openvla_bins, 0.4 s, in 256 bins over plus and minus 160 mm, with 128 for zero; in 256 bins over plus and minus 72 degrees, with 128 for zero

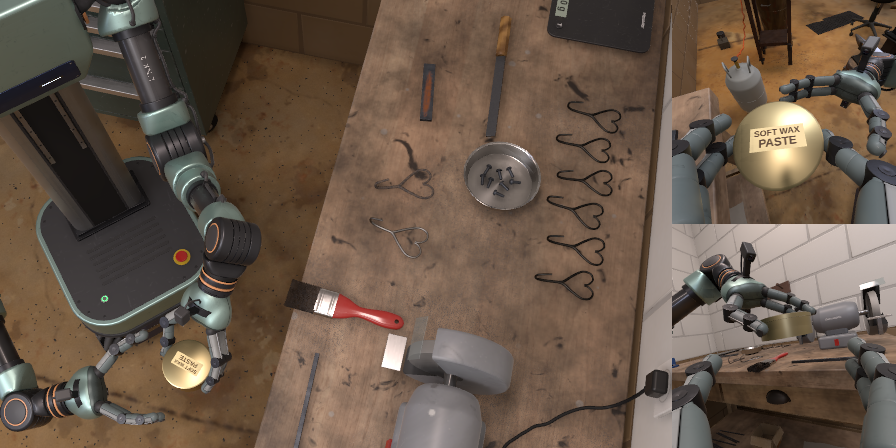R -323 261 1321, 94 -29 -19, 23 93 -27, 125, tips 0 -71 146, 12 70 147, -12 70 147. L -250 230 1284, -38 86 33, -80 -48 35, 77, tips 0 41 145, 12 -59 146, -12 -49 148. Camera 1386, -2 -41 -91

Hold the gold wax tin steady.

128 127 128 128 128 128 253 128 128 128 128 128 128 128 128 128 128 128 128 128 128 128 126 128 128 128 128 128 128 128 128 128
